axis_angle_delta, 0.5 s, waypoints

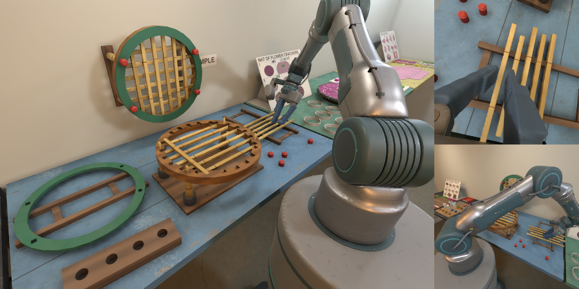R 535 -283 60, -10 50 -86, 98 18 -1, 18. Base. Camera -91 427 516, 71 -45 -54, -53 -85 0

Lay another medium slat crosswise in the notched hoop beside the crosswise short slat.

position: -0.6 0.0 -2.7; rotation: 0.04 0.03 -1.00 0.5
base: 0.0 0.0 0.0
